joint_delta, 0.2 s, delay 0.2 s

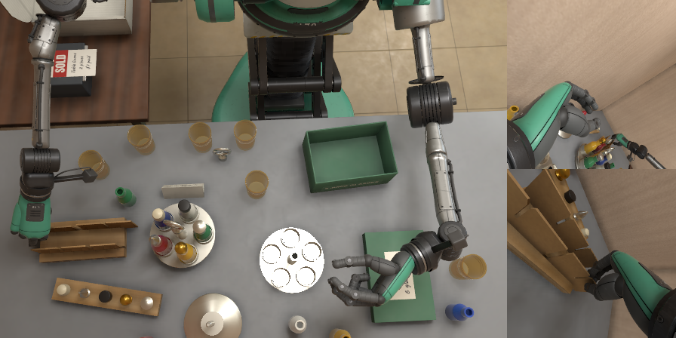R joints -25 106 12 80 74 -29 7, 555 -640 74, 2 -47 -88, 100 3 0, 0, tips 15 41 124, 23 54 125, 6 54 125, -10 43 56, -22 42 50. L joints 72 10 -18 55 100 -61 24, 701 4 310, -26 -97 1, -97 26 0, 15, tips 15 -32 125, 24 -62 125, 6 -62 125, -10 -40 66, -21 -39 60. Torso joints 171. Base. Camera 758 -156 1182, -28 2 -96, 4 100 1

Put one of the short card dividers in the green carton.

R574491511494578431420500t501515495i499493497m499492496r500500500l501499500 L481494462604471539586499t500499499i500501500m500501500r500500500l501500500 B500500500
